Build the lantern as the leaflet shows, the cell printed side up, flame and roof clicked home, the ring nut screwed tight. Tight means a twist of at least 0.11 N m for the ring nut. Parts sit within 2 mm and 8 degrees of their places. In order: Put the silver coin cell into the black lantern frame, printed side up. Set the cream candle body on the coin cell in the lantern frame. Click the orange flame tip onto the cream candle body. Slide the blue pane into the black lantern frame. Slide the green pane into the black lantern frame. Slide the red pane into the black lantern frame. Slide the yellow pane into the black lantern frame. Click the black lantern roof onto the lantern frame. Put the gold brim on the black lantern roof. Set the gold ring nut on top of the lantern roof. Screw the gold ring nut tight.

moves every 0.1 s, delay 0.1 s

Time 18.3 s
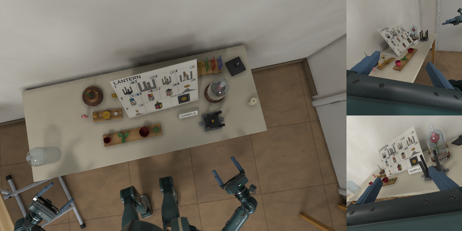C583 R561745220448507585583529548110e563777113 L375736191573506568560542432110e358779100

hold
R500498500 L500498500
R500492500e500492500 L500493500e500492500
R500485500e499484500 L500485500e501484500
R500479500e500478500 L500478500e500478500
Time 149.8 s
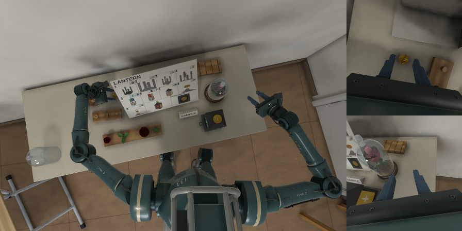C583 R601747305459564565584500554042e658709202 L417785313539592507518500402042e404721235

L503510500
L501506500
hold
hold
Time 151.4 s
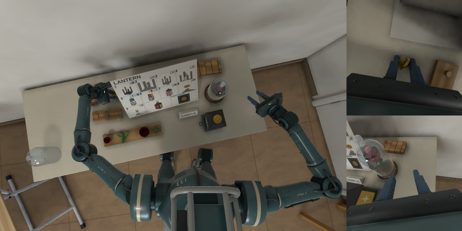C583 R601747305459564565584500554042e658709202 L418787314540592508519500402025e404723235

L500487500
L500493500
hold
hold
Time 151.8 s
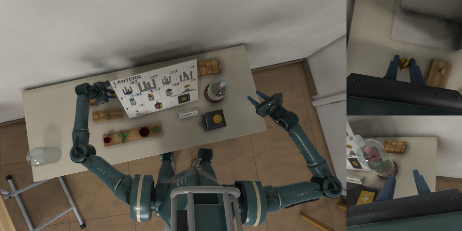C583 R601747305459564565584500554042e658709202 L418783314539592508519500402025e403721234

L499497493
L498493483500501500500
L495488469
R500500500 L494484457500502499500
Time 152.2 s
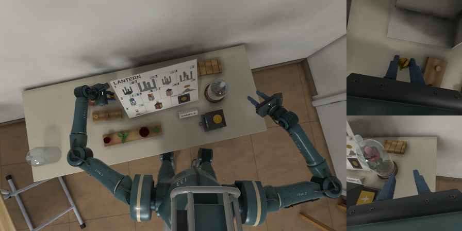C583 R601747305459564565584500554042e658709202 L418781309539592508518501402025e401720231

L496481451499503499500
L502480451499503499500
L515480457499503499500
L529479464499504499500
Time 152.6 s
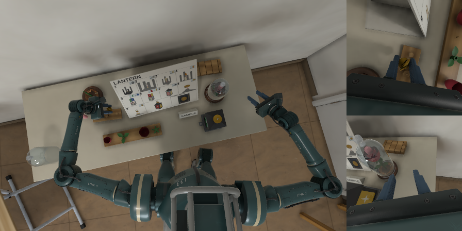C583 R601747305459564565584500554042e658709202 L416774292540592507515501401025e393713212

L541480473499505500500
L548482481499504500500
L552485489500504499500
L554486494500504499500
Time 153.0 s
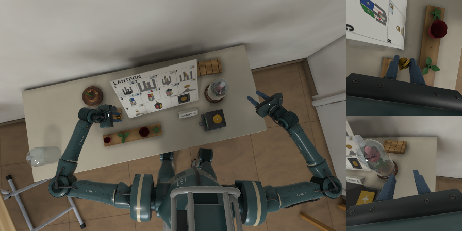C583 R601747305459564565584500554042e658709202 L434765279540592504509500400025e391708203

L555487496500504499500
L555487496499504499500
L554487496499504499500e507505529
L554486497500503499500
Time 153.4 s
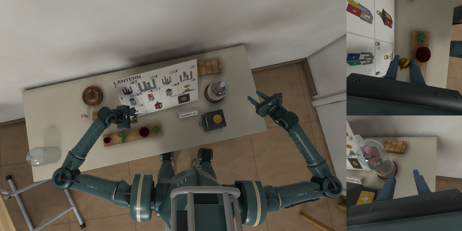C583 R601747305459564565584500554042e658709202 L454760277540592502504500400025e392711211

L553487497500503500500
L553488497500504500500
L553487497500504499500
L553487497500504499500
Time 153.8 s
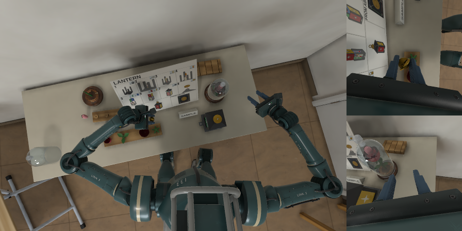C583 R601747305459564565584500554042e658709202 L477755275540592499499500400025e398714226

L553487497500504500500e528501543
L553487497500504500500e531497542
L553487498500503499500
L553487498500504499500
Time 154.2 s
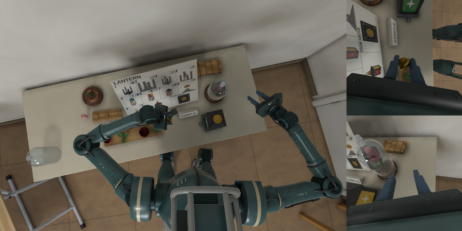C583 R601747305459564565584500554042e658709202 L502748274540592497492500400025e410714244

L553488499500505500500
L554488500500505500500
L554488500500505499500
L553488501500506499500
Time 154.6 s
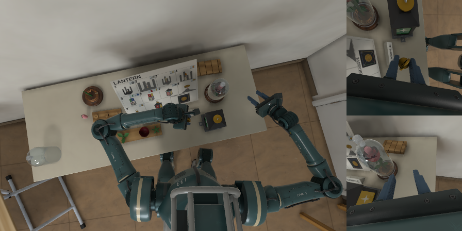C583 R601747305459564565584500554042e658709202 L526743273539592494486499401025e429713260

L553488502501508499500
L553488504501508499500
L550490504501508499500
L544492504500507500500
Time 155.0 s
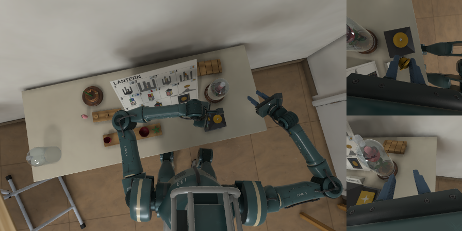C583 R601747305459564565584500554042e658709202 L548738273539592490475500403025e451709269

L532499503500505500500
L520506502501504499500
L509511501
L502512501
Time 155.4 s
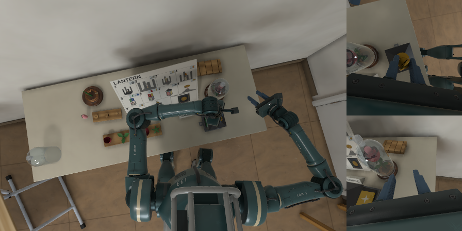C583 R601747305459564565584500554042e658709202 L561739274538592487467500405025e466708271

L500508500
hold
L500500500
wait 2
L500503500500500501500
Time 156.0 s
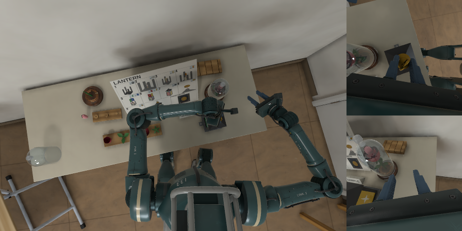C583 R601747305459564565584500554042e658709202 L561741274538591487467501405025e466710271

L500507501
L500508501500500501500
L500507500
hold
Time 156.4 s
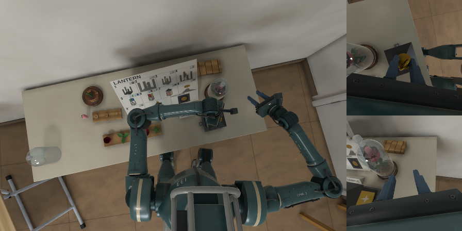C583 R601747305459564565584500554042e658709202 L561744274537592487467500405025e466710271

hold
L500500500
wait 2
L500502500
L500505500
L500506500
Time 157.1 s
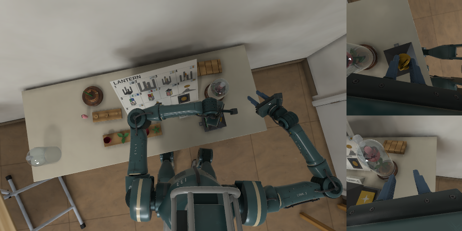C583 R601747305459564565584500554042e658709202 L561745274537592487467500405025e466711271

L500506500
L500505500
L500505500
L500505500500499501500
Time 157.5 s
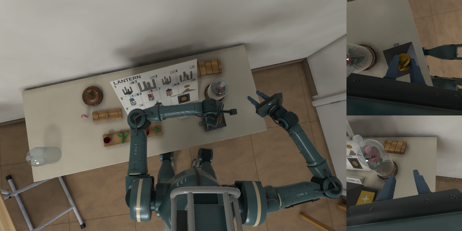C583 R601747305459564565584500554042e658709202 L561747274537592487467500405025e466712270

hold
hold
L500503501
L500502501499500501521
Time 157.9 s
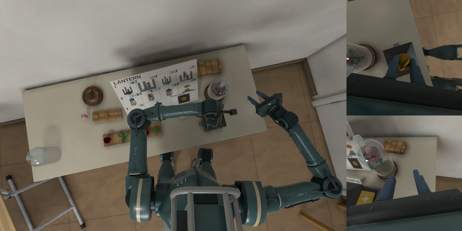C583 R601747305459564565584500554042e658709202 L561747274538592488468501405025e466712270

L500501500
L500501500500500500500
hold
hold
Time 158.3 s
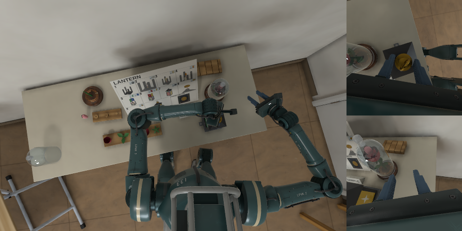C583 R601747305459564565584500554042e658709202 L561747274537592487468500405046e466712270

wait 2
L500499500500498502500
L499498500501496504500
L498497500502493507500
L497496500502490509500
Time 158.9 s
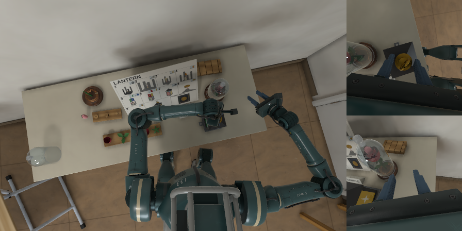C583 R601747305459564565584500554042e658709202 L561747274535593489471500404046e467711271

L498496501501488510500
L498497501501487511500
L499499500501486511500
L500500500500486510500
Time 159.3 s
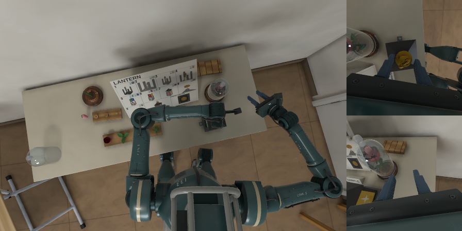C583 R601747305459564565584500554042e658709202 L560745274523597496487499401046e472704271

L500501500500486510500
L500502500500486510500
L500501500499488509500
L500501500499491507500
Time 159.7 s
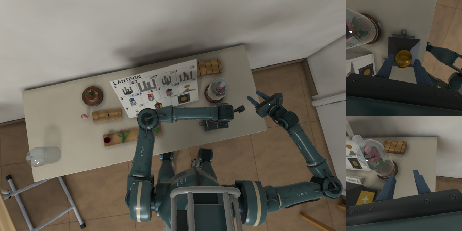C583 R601747305459564565584500554042e658709202 L560745274510600500506499400046e479700270

L500501500500494505500
L499500500500495503500
L500500500500490501500
L500500500500483500500
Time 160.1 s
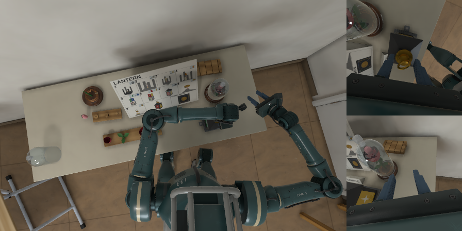C583 R601747305459564565584500554042e658709202 L559746274500600500520500402046e484699269

L500500500500470500500
L500500500499459500500
L500500500499454500500
L500500500499453501500
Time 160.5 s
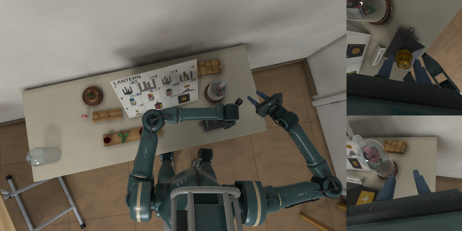C583 R601747305459564565584500554042e658709202 L560746274500600500557500418046e483698269

L500500500499453501500
L500500500500452501500
L500500500500452500500
L500500500499453500500
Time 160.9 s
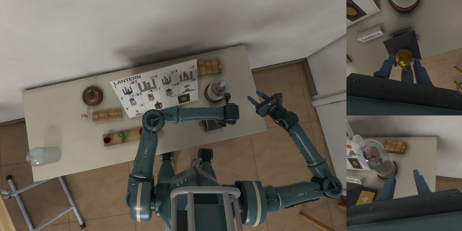C583 R601747305459564565584500554042e658709202 L560746274500600500597500474046e484696268

L500500500499453500500
L500500500499452501500
L500500500500452501500
L500500500500454500500
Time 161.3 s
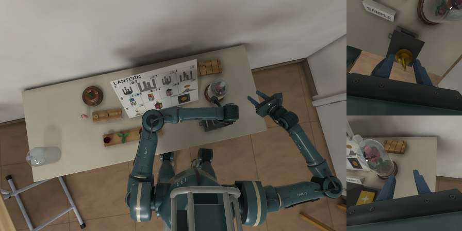C583 R601747305459564565584500554042e658709202 L559746274500600500591500542046e483695268

L500500500499464500500
L500500500499476500500
L500500500500488500500
hold
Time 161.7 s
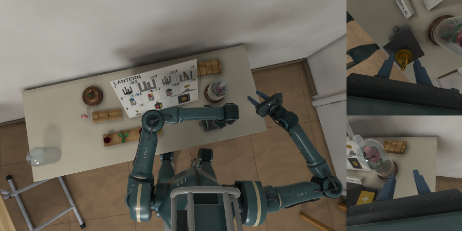C583 R601747305459564565584500554042e658709202 L559746274500600500557500582046e483694268

hold
hold
L500503500500500501494
L500506500
hold
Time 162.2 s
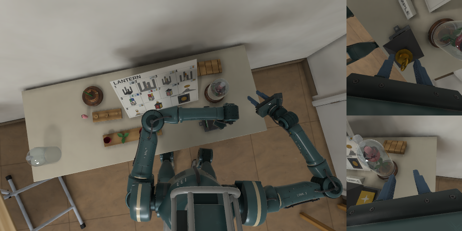C583 R601747305459564565584500554042e658709202 L559746274500600500554500584046e483694268

L500502500500500500494
hold
L500500500500500500494
hold
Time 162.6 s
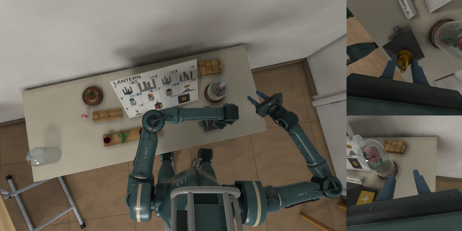C583 R601747305459564565584500554042e658709202 L559747274499600500554500584034e484694268

L500500500500500500494
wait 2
L500500500500500500494
L500500500500501500500
L500500500500508500500
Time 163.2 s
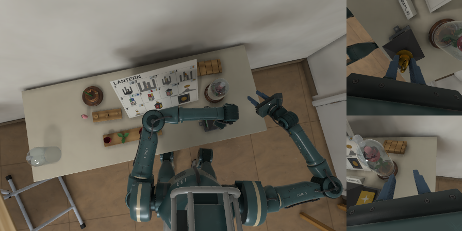C583 R601747305459564565584500554042e658709202 L559747274499600500554500584025e484694268

L500501500500517500500
L500501501500533500500
L500501501500546500500
L500501500500552500500
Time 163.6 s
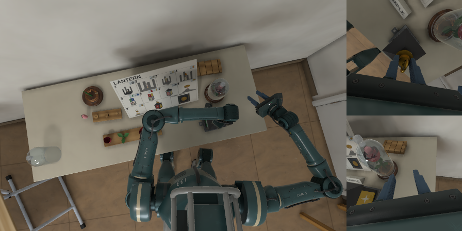C583 R601747305459564565584500554042e658709202 L559747274499600500574501567025e484695268

L500501500501554499500
L500501500501554499500
L500501501500554499500
L500501501500554500500
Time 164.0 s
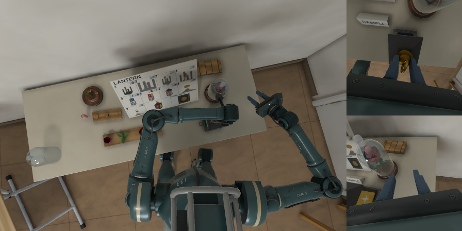C583 R601747305459564565584500554042e658709202 L559747274499600500600501496025e484696268

L501501500500554499500
L501501500500554499500
L500501501500554499500
L501501500500554499500
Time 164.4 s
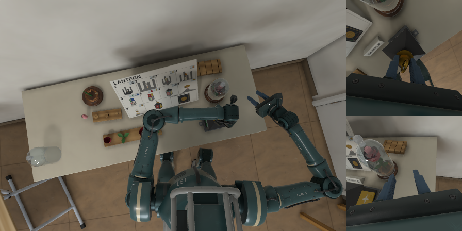C583 R601747305459564565584500554042e658709202 L559747274499600500568501426025e484698268

L501501500500554499500
L501501500500554499500
L500501500500554499500
L500501500500553499500
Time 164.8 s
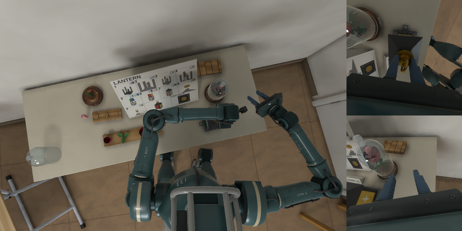C583 R601747305459564565584500554042e658709202 L559747274499600500505500400025e484699269

L501500500500554499500
L501500500500554499500
L501500500500554499500
L500500500500554499500
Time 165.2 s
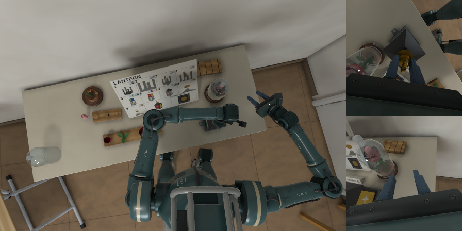C583 R601747305459564565584500554042e658709202 L559747274499600500426499433025e484700269

L500500500501554499500
L500500500501554499500
L501500500500553500500
L501500500500553500500
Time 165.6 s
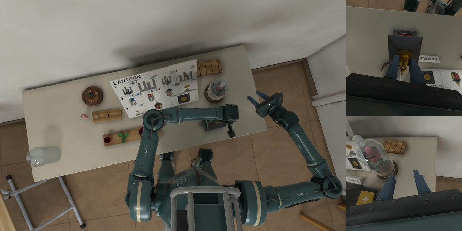C583 R601747305459564565584500554042e658709202 L559747274499600500400499506025e484700269

L500500500500554499500
L500500500500554499500
L500500500500552499500
L500500500500540499500
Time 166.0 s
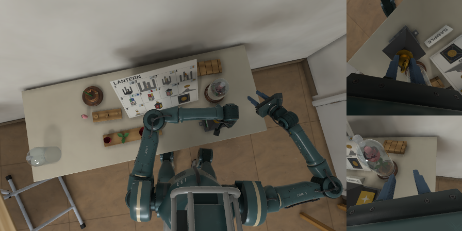C583 R601747305459564565584500554042e658709202 L559747274499600500434499575025e484701269

L500500500500526499500
L500500500500512500500
L500500500500504500500
hold
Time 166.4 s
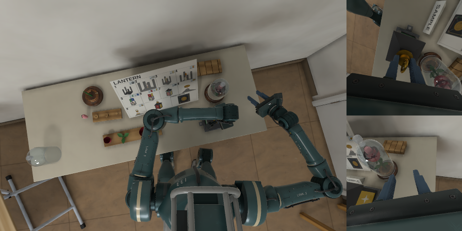C583 R601747305459564565584500554042e658709202 L559747274499600500470500595025e484701269

hold
L500500500500500500514
hold
hold
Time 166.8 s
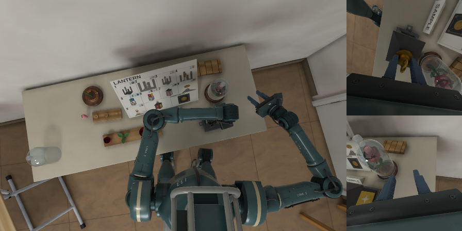C583 R601747305459564565584500554042e658709202 L559747274499600500471500596033e484701269

hold
L500500500500498500500
L500500500500492500500
L500500500500483500500
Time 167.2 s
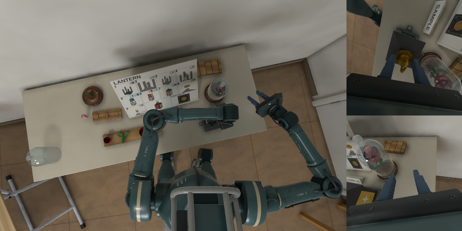C583 R601747305459564565584500554042e658709202 L559747274499600500469500595039e484701269

L500500500500467500500
L500500500500453500500
L500500500499447500500
L500500500499446500500
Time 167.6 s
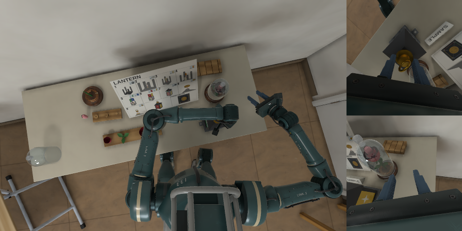C583 R601747305459564565584500554042e658709202 L559747274500600500425499566039e484701269

L500500501500446501500
L500500500500446501500
L500500499499446500500
L500500500499446500500
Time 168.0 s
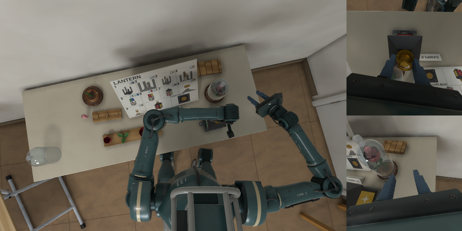C583 R601747305459564565584500554042e658709202 L560747274499600500400499493039e484700269

L500500500500446500500
L500500500500446501500
L500500500500446500500
L500500500500446500500
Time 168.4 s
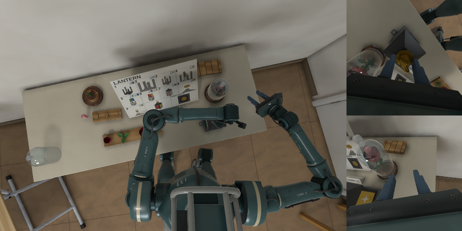C583 R601747305459564565584500554042e658709202 L559747274499600500435499424039e484699269

L500500500500445500500
L500500500499445501500
L500500500499446500500
L500500500500446500500e499500500
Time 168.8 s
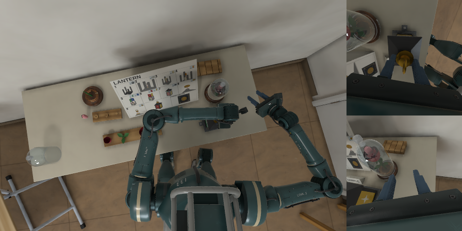C583 R601747305459564565584500554042e658709202 L560747274499600500509500400039e484698268

L500500500500446501500
L500500500500446501500
L500500500500446500500
L500500500500446500500
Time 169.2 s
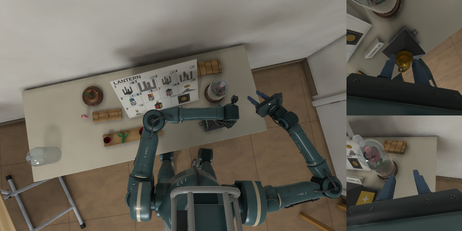C583 R601747305459564565584500554042e658709202 L559747274499600500578501437039e484697268

L500500500499446500500
L500500500499446501500
L500500500500446501500
L500500500500446501500
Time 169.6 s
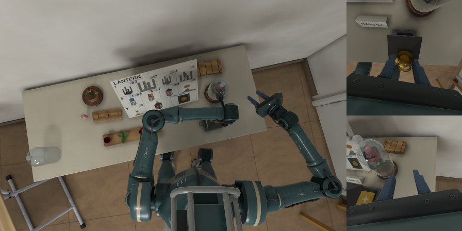C583 R601747305459564565584500554042e658709202 L559747275499600500599501511039e484696268

L500500500500446500500
L500500500500445500500
L500500500500445500500e500499500
L500500500499448500500
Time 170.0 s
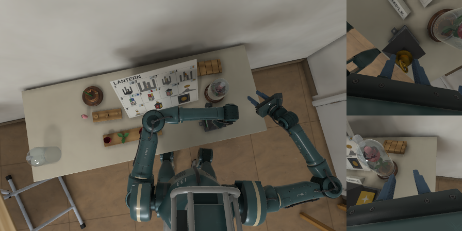C583 R601747305459564565584500554042e658709202 L559747275499600501561500579039e484693268

L500500500499460500500
L500500500500475501500
L500500500500488500500
L500500500500496500500
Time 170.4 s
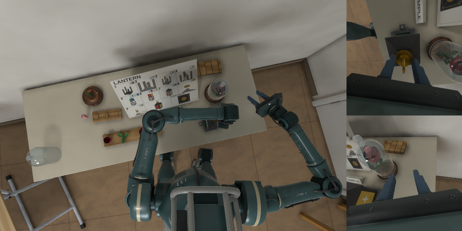C583 R601747305459564565584500554042e658709202 L560747274499600500515500599039e484693268

hold
L500500500500500500494
hold
L500500500500500500494
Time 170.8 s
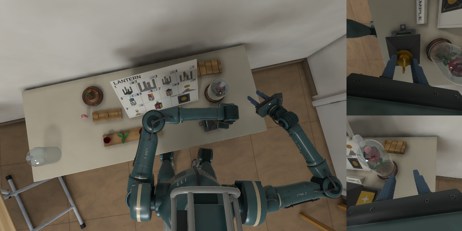C583 R601747305459564565584500554042e658709202 L559747275499600500513500599033e484693268

hold
L500500500500501500494
hold
L500500500500500500494
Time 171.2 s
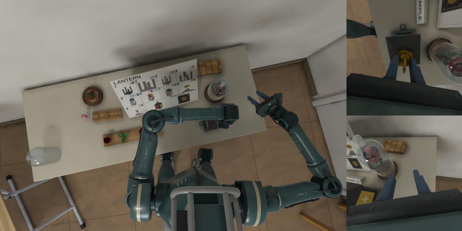C583 R601747305459564565584500554042e658709202 L559747274499600500514500599025e484693268

hold
L500500500500501500500
L500500500500508500500
L500501500500517500500
L500501500500532500500
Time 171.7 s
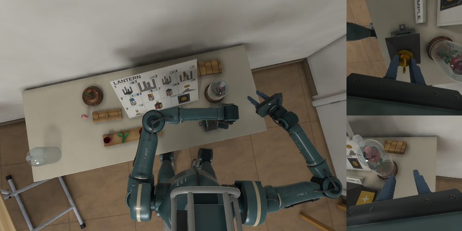C583 R601747305459564565584500554042e658709202 L559747274499600500518500598025e484693268

L500501500500546500500
L500501500500553500500
L500501500500554499500
L500501501500554499500
